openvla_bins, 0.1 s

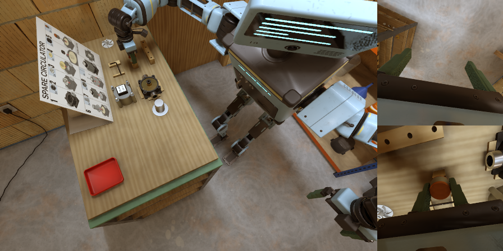R -279 -338 973, -2 42 91, 45 82 -37, 37. L 404 254 562, -3 42 91, 59 74 -32, 110. Base. Camera 838, 3 -41 -91

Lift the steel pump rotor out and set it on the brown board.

128 128 130 128 128 128 1 128 128 128 128 128 128 255 128 128 128
